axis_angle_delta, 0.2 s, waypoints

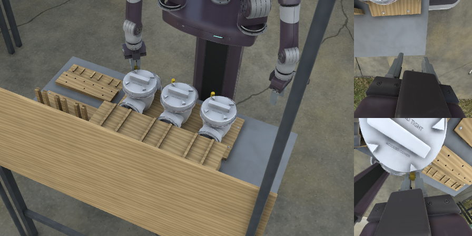R 326 -243 169, -1 0 -100, 65 -76 -1, 15. L 319 393 250, 1 0 -100, -97 23 -1, 51. Base. Camera 1640 502 1559, -61 -25 -76, -41 91 3

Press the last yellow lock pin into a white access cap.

right position: 0.0 -0.1 0.0; rotation: -0.45 0.89 -0.07 0.1; gripper: 2.5
left position: 0.0 0.0 0.0
base: 0.0 0.0 0.0
